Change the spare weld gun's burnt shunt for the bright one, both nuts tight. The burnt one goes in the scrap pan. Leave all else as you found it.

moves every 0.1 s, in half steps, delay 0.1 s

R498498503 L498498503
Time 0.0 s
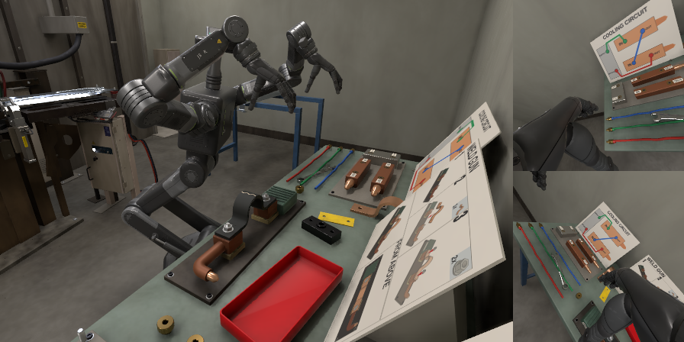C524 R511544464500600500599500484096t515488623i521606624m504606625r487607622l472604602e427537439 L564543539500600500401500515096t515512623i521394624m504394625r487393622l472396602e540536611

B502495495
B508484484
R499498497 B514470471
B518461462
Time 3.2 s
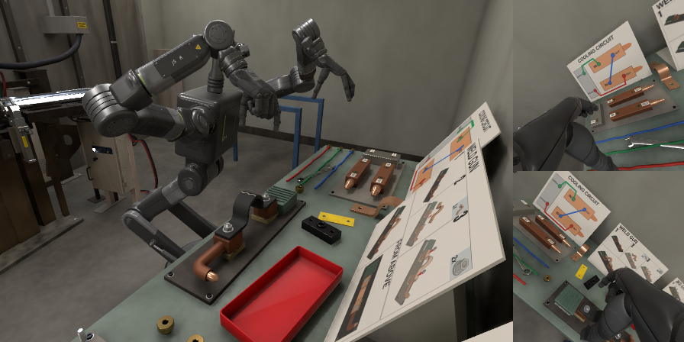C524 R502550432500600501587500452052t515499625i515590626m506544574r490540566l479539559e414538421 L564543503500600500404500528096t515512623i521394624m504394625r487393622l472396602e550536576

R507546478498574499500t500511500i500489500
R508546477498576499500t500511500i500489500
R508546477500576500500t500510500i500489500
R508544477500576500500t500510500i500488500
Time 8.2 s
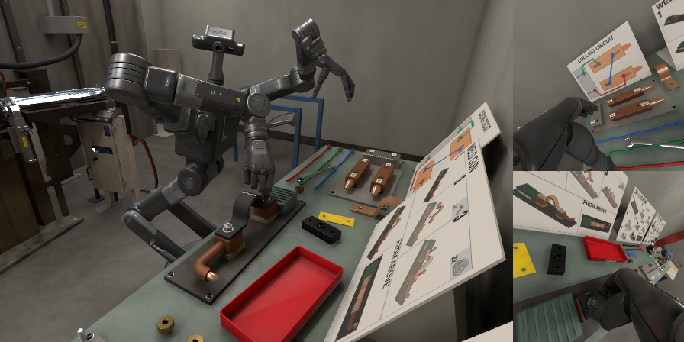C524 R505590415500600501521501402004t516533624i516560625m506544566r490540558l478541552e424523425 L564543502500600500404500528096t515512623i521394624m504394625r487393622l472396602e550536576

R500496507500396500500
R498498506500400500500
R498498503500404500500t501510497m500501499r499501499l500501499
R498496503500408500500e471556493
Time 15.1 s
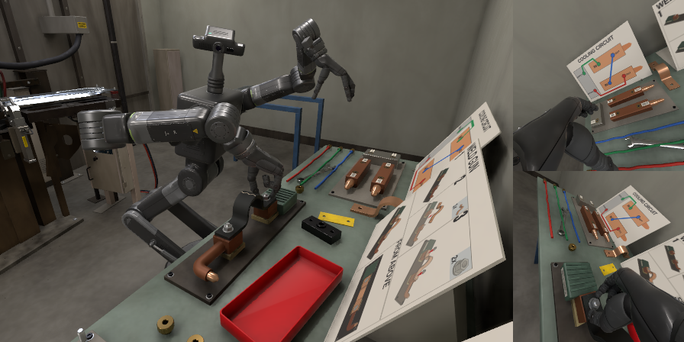C524 R505590415499600500599501514013t515527625i515567626m506544569r490541561l478540556e406547422 L564543503500600500404500528096t515512623i521394624m504394625r487393622l472396602e550536576

R501498503499594497500r500500502l500500502
R501498503499592497500m500500502r500500502l501500501
R501498503500596500500m500500502l501500501e537458497
R501496503500600500500m500500502e555486476
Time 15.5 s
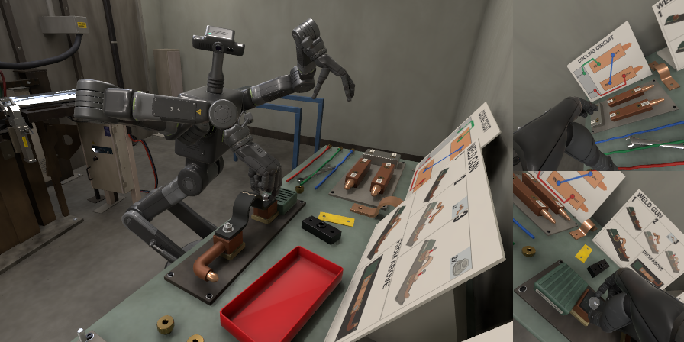C524 R505590415500600500588500453013t515527625i515567626m506543570r490540566l478540558e405533428 L564543503500600500404500528096t515512623i521394624m504394625r487393622l472396602e550536576

R501496503499606497500m500500502l500499501
R500498500498608499500m500500502
R499498502500610500500m500500502
R499496502500614500500
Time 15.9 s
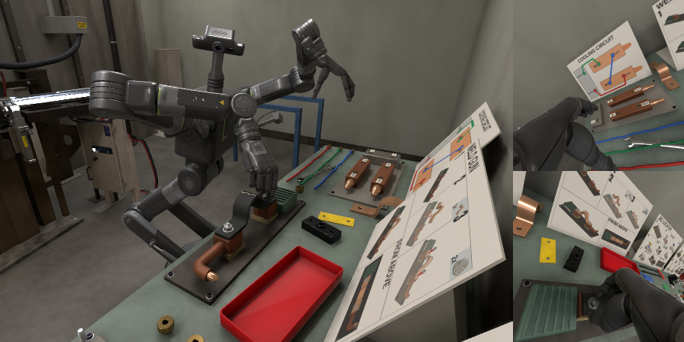C524 R505590415500600500538500408013t515527625i515567626m506543573r490540566l478539559e419529424 L564543502500600500404500528096t515512623i521394624m504394625r487393622l472396602e550536576

R500498504500618500500
R501498503500622500500
R501498503500624500500t500505500i500494500
R499498502500624500500t500506500i500493500
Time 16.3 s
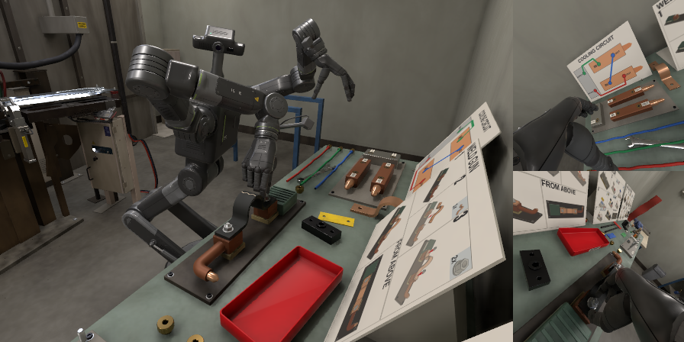C524 R505590415500600500462500407013t515527625i515567626m506543574r490540566l478539559e442516427 L564543503500600500404500528096t515512623i521394624m504394625r487393622l472396602e550536576

R499498502500614500500t500506500i500492500
R499496502500572500500t500506499i501492499
Rt501503499i501494498
R496498502501504498500t502507498i502491497m500500498r500500498l501500499
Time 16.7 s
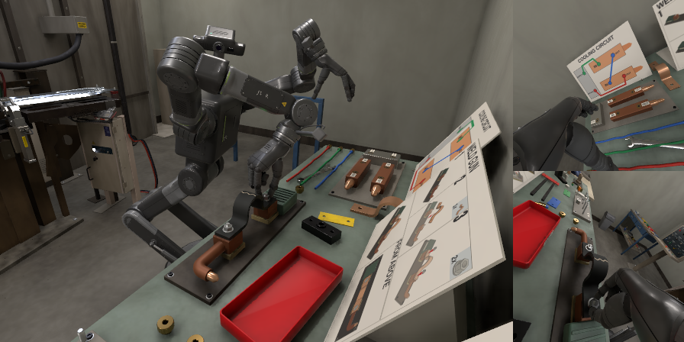C524 R506590415499600500410499456005t514532625i515561627m506543574r490540566l478539559e457513430 L564543503500600500404500528096t515512623i521394624m504394625r487393622l472396602e550536576

Rt502512496i502487495m500500497r500500497l501500497
Rm500500497r500500497
Rm500500497r500500497l501501497
Rm500500497r500500497
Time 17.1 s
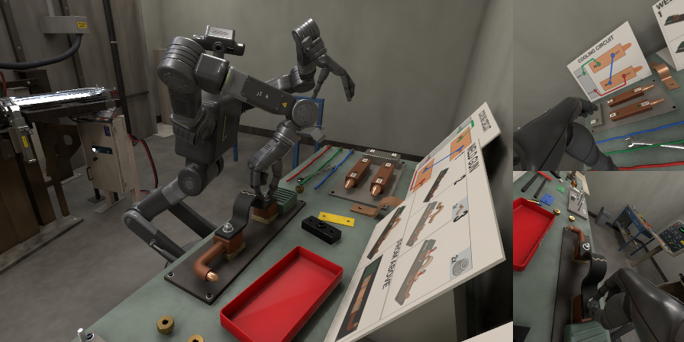C524 R505590415500600500410500457004t514532624i516559626m506543571r490540563l479540556e457513430 L564543503500600500404500528096t515512623i521394624m504394625r487393622l472396602e550536576

R498496503500472500500m500500497r500500497l500501498 L498498503
R498496503500428500500
R498496503498392499500m500500497r500501497l500500498
R498496503498378499500
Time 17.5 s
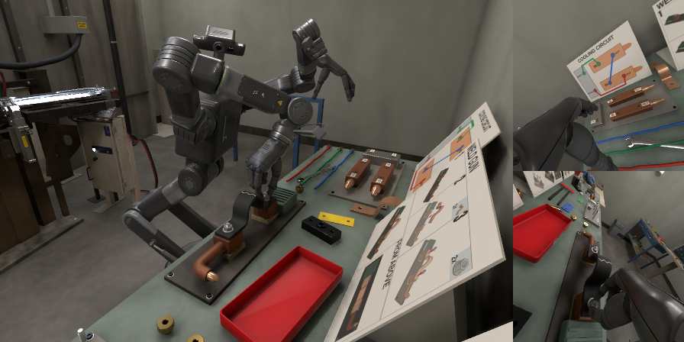C524 R505590415500600501426500433004t516533624i516560626m507544568r490540560l479541554e453513430 L564543503500600500404500528096t515512623i521394624m504394625r487393622l472396602e550536576

R499496502500376500500m500500497r500501497l500501498
R501496503500378500500
R500496504498380499500m500501498r500501498l500501498e377574474
R501496506498382499500e381554498
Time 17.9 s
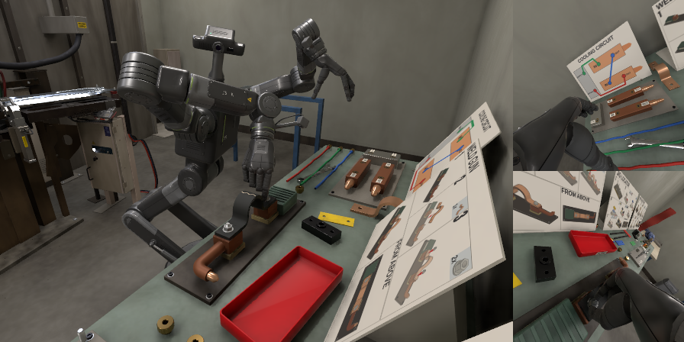C524 R505590415500600501498501400004t516533624i515560626m507544565r490541557l478541552e434521424 L564543503500600500404500528096t515512623i521394624m504394625r487393622l472396602e550536576

R500496504500388500500e389542515
R500496504500390500500m500501499r499502499
R498496506501394498500
R500496504501398498500
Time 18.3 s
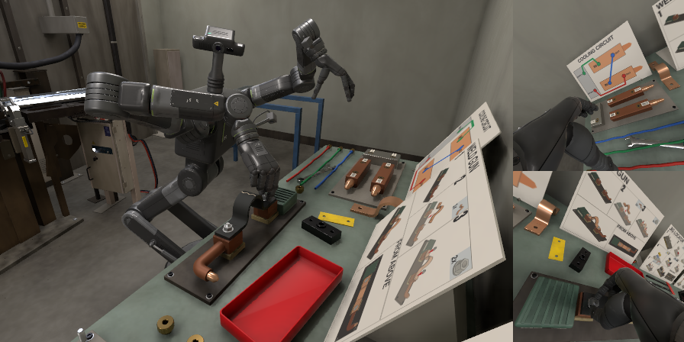C524 R505590415499600500567500425004t516534624i515561626m507545563r490543556l478542551e413531425 L564543503500600500404500528096t515512623i521394624m504394625r487393622l472396602e550537576

R500496504501404498500
R500496504501408498500e480556487
R498496506501406498500
R498496506502406501500
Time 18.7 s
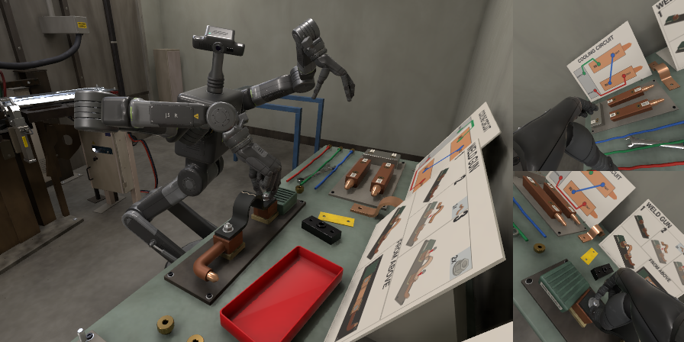C524 R506590415500600499598500480004t515534624i515561626m507545563r489543556l478542550e404540426 L564543503500600500404500528096t515512623i521394624m504394625r487393622l472396602e550536577

R497496505502398501500
R497496505502390501500t501508498i502488497
R498496506503412499500t501503499i501495499
R498496506503450499500t501500500i500501500
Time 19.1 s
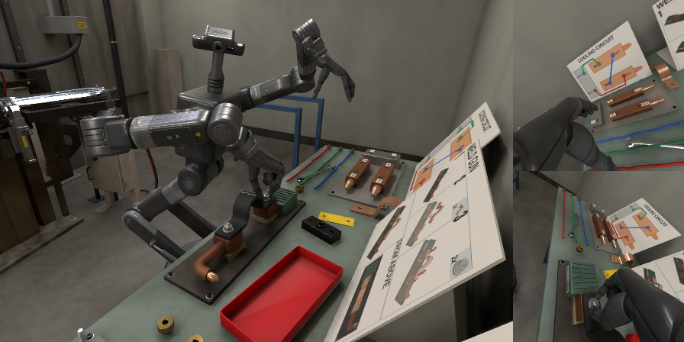C524 R506590415500600499588500547005t514533624i515561626m507545563r489543556l478542550e410552419 L564543503500600500404500528096t515512623i521394624m504394625r487393622l472396602e550536577

R497496505502484501500t501500500i500502500
Rt500500499i499503500
Rt500499500i500503500
R500498500500504500500t500496500i500505500m500500501
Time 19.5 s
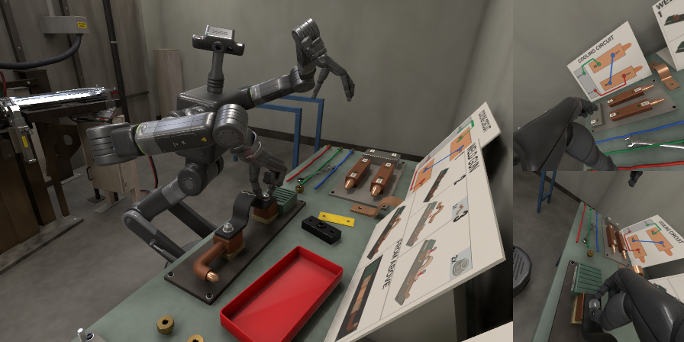C524 R505589416500600500582500558008t515531624i515563626m507545563r489543556l478542550e414556416 L564543503500600500404500528096t515512623i521394624m504394625r487393622l472396602e550536577

R500498500500538500500t500496500i500503499m500501503r500499502l500499501
R497498501499582502500m500498506r500498506l501498505
R495496504500604500500m500496506r500498504l500499504
R497494505499604497500m500499506r500499506l501499506
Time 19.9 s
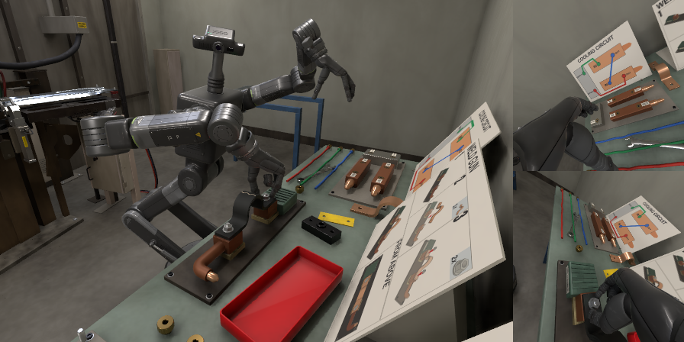C524 R505590415499600500596501527013t514528624i515567625m507544568r490541560l478540554e410552419 L564543502500600500404500528096t515512623i521394624m504394625r487393622l472396602e550536576

R500496504499598497500m499500505r500499505
R501498503498594499500i500499500r500499505l501499504
R501498503500592500500r500500502
R501498503500594500500
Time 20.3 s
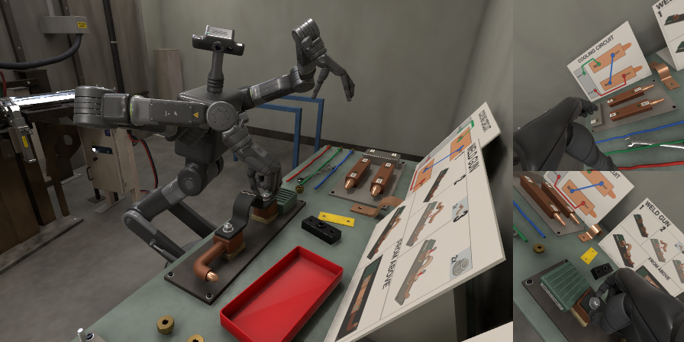C524 R505590415500600500593500464012t514527624i515567625m506543573r490540566l479539559e404538426 L564543503500600500404500528096t515512623i521394624m504394625r487393622l472396602e550536576

R501498503501600498500m500501501e550464492
R502496501498604499500
R502496501498604499500e586482472
R500496500500608500500
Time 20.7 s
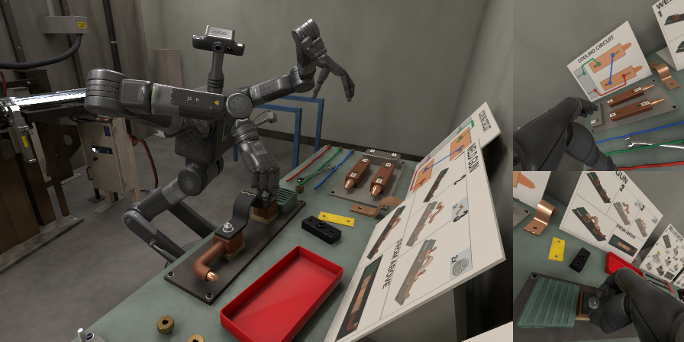C524 R505589415499600500544500410012t514527624i515567625m506544574r490540566l479539559e417528425 L564543503500600500404500528096t515512623i521394624m504394625r487393622l472396602e550536576

R499498502501614498500
R498498503500618500500
R500498504500622500500
R501498503500624500500t501500500
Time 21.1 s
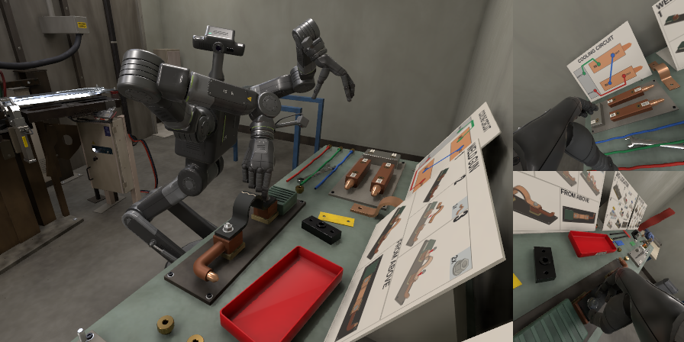C524 R505590415500600500477500403013t514527624i515566625m506544574r490540566l479539559e434519425 L564543503500600500404500528096t515512623i521394624m504394625r487393622l472396602e550536576

R499498502500624500500t501504500i500496500
R499498502500620500500
R499496502500586500500i500496500
Rt500503500i500496500
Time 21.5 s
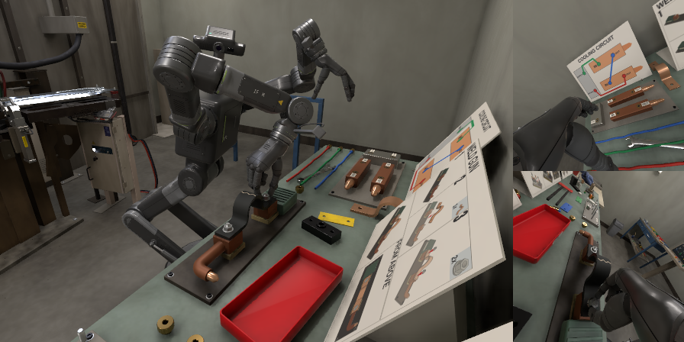C524 R506590415500600500414500449008t515531624i516563625m506544574r490540566l479539559e454513430 L564543503500600500404500528096t515512623i521394624m504394625r487393622l472396602e550536576

R496496502500510500500i500496500
Rt500503500i499500500
Rt500502499i501497499
Rt500507498i501493498m500500498r500500498l500500498
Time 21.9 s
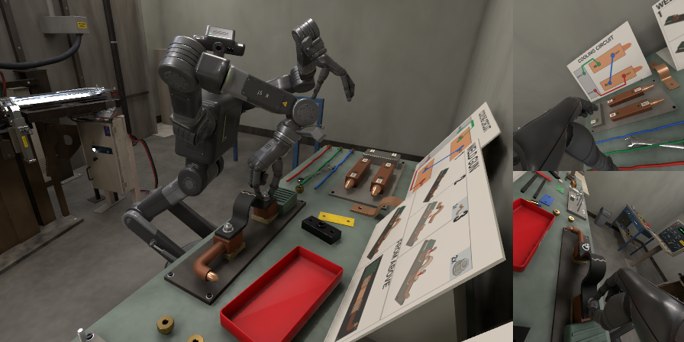C524 R506589415500600500409500458006t516532624i515561625m506544574r490540566l479539559e457513431 L564543503500600500404500528096t515512623i521394624m504394625r487393622l472396602e550536576

Rt501511497i502489497m500500497r500500497
R498498503500482500500t500510497m500500497l501500497
R498498503500440500500t500511497i501489497m500500497r500500497
R499498502500400500500m500500497r500500497l501501497
R499498502501380498500m500500497
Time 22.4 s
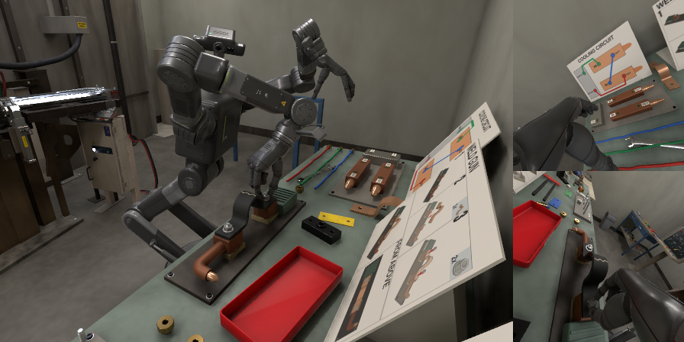C524 R506590415499600500417500445004t516533624i516560625m506544571r490540562l479539556e455513430 L564543503500600500404500528096t515512623i521394624m504394625r487393622l472396602e550536576

R498498503501378498500i502489496m500500497r500501497l500500498
R498498503498378499500m500500497l500500498
R498498503498378499500e378580465
R500498504498382499500m500500497r500501498l500501498e380560491
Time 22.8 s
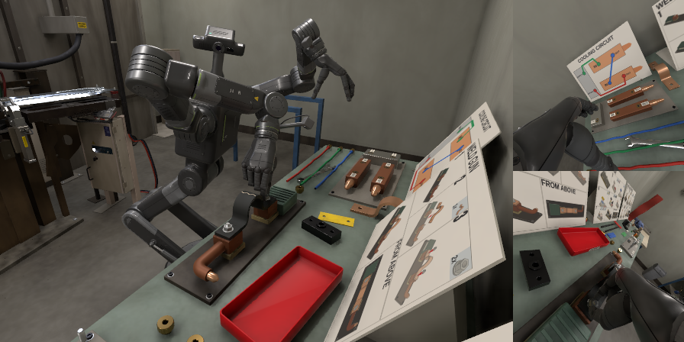C524 R505589415500600501482501402004t516533624i516560625m506544567r490541559l479540553e435519425 L564543503500600500404500528096t515512623i521394624m504394625r487393622l472396602e550536576

R500498504500386500500e386548508
R500498504500392500500m500500497r500501498l500501499
R500498504500394500500e414546517
R500498504501398498500
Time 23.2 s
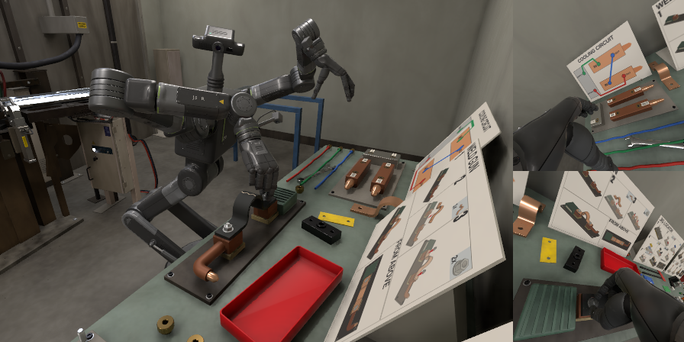C524 R505589415499600500556500417003t516534624i515561626m506544564r490542557l478541552e414530425 L564543503500600500404500528096t515512623i521394624m504394625r487393622l472396602e550536576

R498498503501404498500
R498498503501408498500e473556490
R498498503501408498500
R500498504502408501500t501508498m500501500r500501499l500501499
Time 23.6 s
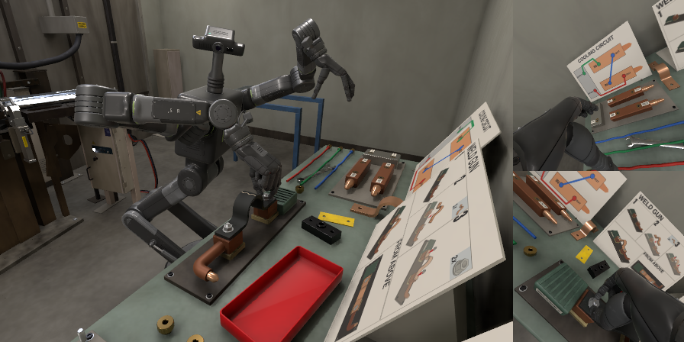C524 R505589415500600499595500469003t515534624i515561626m506544563r490542556l478541551e404539426 L564543503500600500404500528096t515512623i521394624m504394625r487393622l472396602e550536577

R498500503502402501500
R500498504502388501500
R498498503500402500500t501504499i501494499
R498498503500440500500t500501500i500501500m500499500l500499501
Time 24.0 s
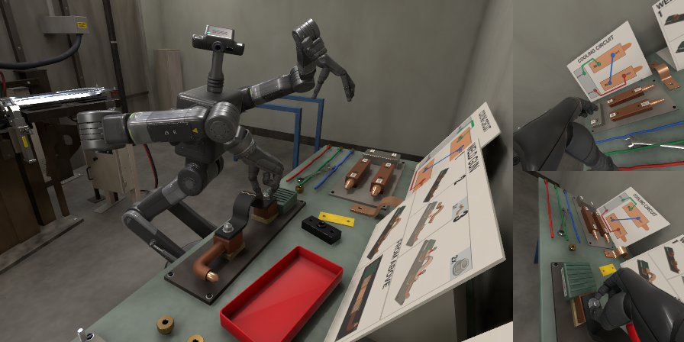C524 R506589415500600500594500533004t515534624i515561625m506545563r490543556l478542550e409551419 L564543503500600500404500528096t515512623i521394624m504394625r487393622l472396602e550536577

R497498505500476500500t500500499r500499500
Rt500500499i500502500
Rt500499500i499502500
Rt500498500i499503500
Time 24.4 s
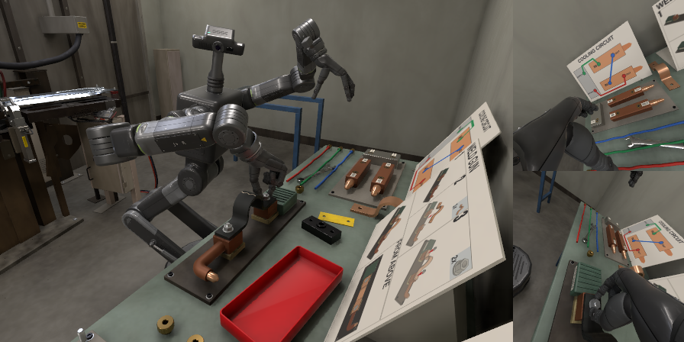C524 R505589416500600500581500558007t514531624i515563626m506544563r490542556l478541551e414556416 L564543503500600500404500528096t515512623i521394624m504394625r487393622l472396602e550536577

R500498500500526500500t501497500i500503500
R498498499499570502500t500498500
R497496501499600502500m500499505r500500503l500500502
R497494505498606499500t500499501m500499504r500499503l501499503
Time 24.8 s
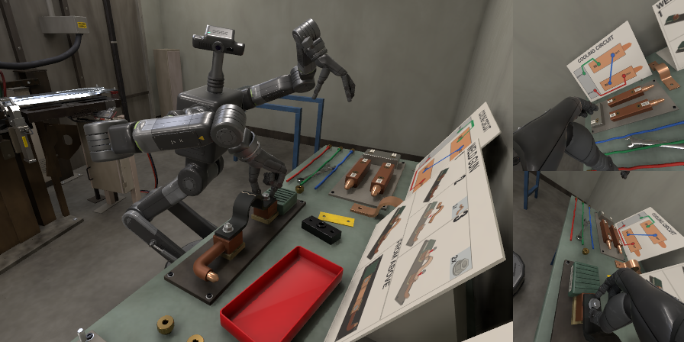C524 R506590415500600500591500542011t515529624i515566626m506544563r490542556l478541551e411553418 L564543502500600500404500528096t515512623i521394624m504394625r487393622l472396602e550536577

R500496504499600497500m500500505r500498507l501498504
R501498503499596497500m500500503r500500504l501499505
R501498503501594498500m500500507r500500503e508424529
R501496503500594500500r500500502l500500503
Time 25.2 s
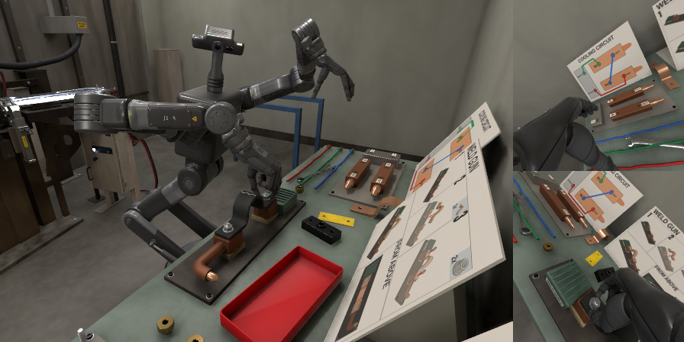C524 R505590415499600500597501475012t515528625i515567626m506543568r490541562l478539556e404539426 L564543503500600500404500528096t515512623i521394624m504394625r487393622l472396602e550536577

R501496503500596500500m500501503e544462495
R501496503498600499500m500501501r500500502
R499498502499604497500r500500502l501500501e578484474
R499498502498608499500e598474477
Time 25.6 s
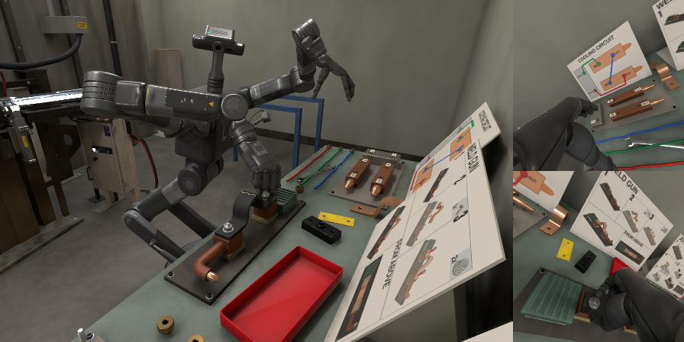C524 R505589416499600500564500423012t515528625i515567626m507544573r490541564l478539559e412530426 L564543503500600500404500528096t515512623i521394624m504394625r487393622l472396602e550536576

R499498502500612500500
R499498502500618500500
R501496503500622500500
R501498503500624500500
